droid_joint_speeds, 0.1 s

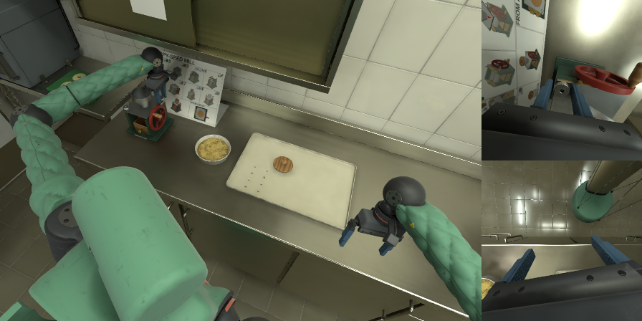R joints 105 79 -92 133 -65 107 -145, 469 -387 270, -29 0 -96, -36 92 11, 110. L joints 72 73 -66 94 -95 96 -63, 744 620 162, 0 0 -100, -99 -13 0, 36. Torso joints 667. Base. Camera 35 -197 999, 55 28 -79, 51 -86 5

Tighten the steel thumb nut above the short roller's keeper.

[0.00, 0.00, 0.00, 0.00, 0.00, 0.00, 0.00, 0.00, 0.16, 0.01, -0.20, -0.01, 0.04, -0.03, 2.02, 0.68, 0.000, 0.000, 0.000, 0.00]
